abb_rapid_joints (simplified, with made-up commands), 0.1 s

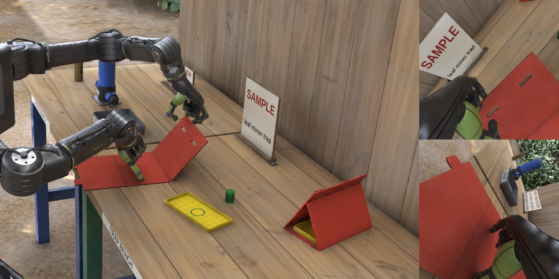R joints 73 6 -77 79 92 -58 -68, 458 165 16, 35 25 -90, -58 82 0, 58, tips 15 -3 124, 15 97 125, 6 44 74, -9 40 65, -21 39 59. L joints 92 54 -80 91 69 -91 61, 544 318 114, -19 -9 -98, -88 -43 21, 27, tips 16 -17 107, 16 -75 106, 6 -44 74, -10 -40 66, -21 -39 59. Torso joints 276. Base. Camera 1054 -1340 823, -23 89 -40, 96 28 7
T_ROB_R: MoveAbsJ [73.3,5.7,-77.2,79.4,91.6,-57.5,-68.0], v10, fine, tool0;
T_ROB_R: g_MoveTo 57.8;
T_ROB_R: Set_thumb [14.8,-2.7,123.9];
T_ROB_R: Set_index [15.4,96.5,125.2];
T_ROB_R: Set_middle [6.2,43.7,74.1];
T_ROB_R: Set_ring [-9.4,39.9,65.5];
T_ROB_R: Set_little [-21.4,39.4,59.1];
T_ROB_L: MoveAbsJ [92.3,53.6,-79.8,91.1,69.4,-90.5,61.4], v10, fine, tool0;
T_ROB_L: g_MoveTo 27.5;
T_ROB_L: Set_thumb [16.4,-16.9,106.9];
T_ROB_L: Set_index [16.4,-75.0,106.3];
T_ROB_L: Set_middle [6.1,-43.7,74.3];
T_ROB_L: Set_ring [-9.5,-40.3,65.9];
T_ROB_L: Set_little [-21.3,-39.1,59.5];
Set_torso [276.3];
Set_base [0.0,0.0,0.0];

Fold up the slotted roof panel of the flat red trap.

T_ROB_R: MoveAbsJ [72.9,5.4,-77.8,78.8,91.3,-57.5,-68.2], v50, fine, tool0;
T_ROB_R: g_MoveTo 42.4;
T_ROB_R: Set_thumb [18.9,1.4,124.6];
T_ROB_R: Set_index [17.1,94.2,126.4];
T_ROB_R: Set_middle [6.2,43.7,74.0];
T_ROB_R: Set_ring [-9.5,40.4,65.1];
T_ROB_R: Set_little [-21.3,39.4,59.2];
T_ROB_L: MoveAbsJ [92.2,53.5,-79.8,91.1,69.8,-90.8,61.2], v20, fine, tool0;
T_ROB_L: g_MoveTo 25.6;
T_ROB_L: Set_index [16.4,-72.6,107.4];
T_ROB_L: Set_middle [6.1,-43.7,74.4];
T_ROB_L: Set_ring [-9.6,-40.4,66.0];
T_ROB_L: Set_little [-21.1,-39.4,59.7];
Set_base [0.2,-0.2,0.0];
